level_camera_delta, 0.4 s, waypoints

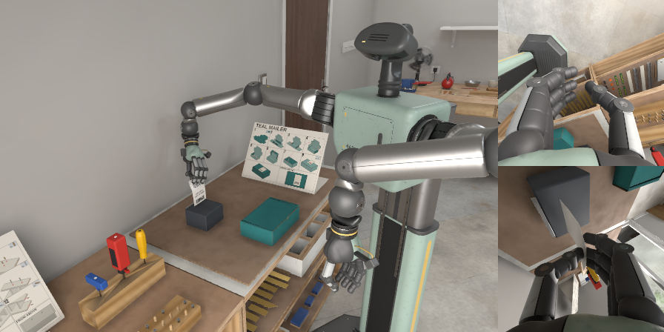R -240 638 1321, 12 80 -59, 75 -46 -47, 0, tips 0 -3 141, 23 12 146, 0 9 144, -23 11 147. L 203 620 681, 1 100 0, -88 1 -47, 11, tips 0 15 145, 23 -14 147, 0 -14 147, -23 -14 147. Base. Camera 1654, -1 40 92, 100 3 0

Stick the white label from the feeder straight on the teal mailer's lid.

R505460495500500500500t500516489i500500500m500481491r500500500 L500500499500500500501t500501500i500500500m500500500r500500500 B500500500
